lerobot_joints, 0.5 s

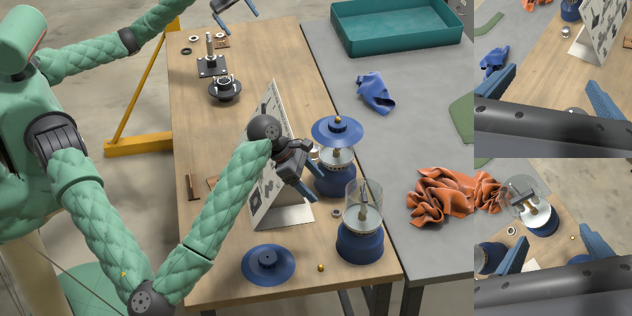R joints -2 75 30 117 -127 102 55, 608 -734 284, 43 -44 -79, -72 -69 -1, 80. L joints 70 28 -39 98 -92 84 -40, 837 30 352, 19 -72 -66, -95 3 -31, 110. Torso joints 629. Camera -63 -1667 1388, 33 68 -65, 86 -50 -8
{"right_j1.pos": -2.0, "right_j2.pos": 75.2, "right_j3.pos": 29.7, "right_j4.pos": 117.2, "right_j5.pos": -127.4, "right_j6.pos": 101.6, "right_j7.pos": 55.4, "right_grip.pos": 73, "left_j1.pos": 69.5, "left_j2.pos": 28.2, "left_j3.pos": -39.2, "left_j4.pos": 97.9, "left_j5.pos": -92.1, "left_j6.pos": 84.3, "left_j7.pos": -39.7, "left_grip.pos": 100, "t1.pos": 629.1}

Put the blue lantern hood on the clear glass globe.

{"right_j1.pos": -11.9, "right_j2.pos": 63.1, "right_j3.pos": 35.4, "right_j4.pos": 128.2, "right_j5.pos": -140.4, "right_j6.pos": 110.2, "right_j7.pos": 62.8, "right_grip.pos": 73, "left_j1.pos": 69.6, "left_j2.pos": 28.1, "left_j3.pos": -39.2, "left_j4.pos": 97.7, "left_j5.pos": -92.1, "left_j6.pos": 84.4, "left_j7.pos": -39.8, "left_grip.pos": 100, "t1.pos": 628.7}
